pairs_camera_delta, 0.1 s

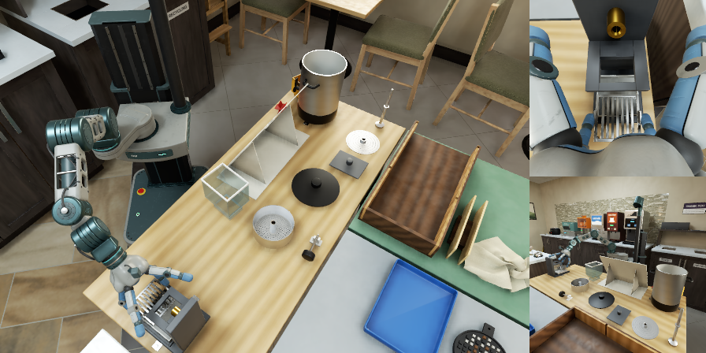R -301 349 981, 55 77 33, -84 51 20, 160, tips 0 -122 140, 122 0 139, 0 79 157, -78 0 157. Base. Camera 1862, 1 -62 -78

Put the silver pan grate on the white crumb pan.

position x=+7 y=+4 z=-3 rotation rx=-0.6 ry=-0.3 rz=+0.3 thumb thumb_x=+0 thumb_y=+0 thumb_z=+0 index index_x=+0 index_y=+0 index_z=+0 middle middle_x=+0 middle_y=-11 middle_z=+2 ring ring_x=+12 ring_y=+0 ring_z=+2
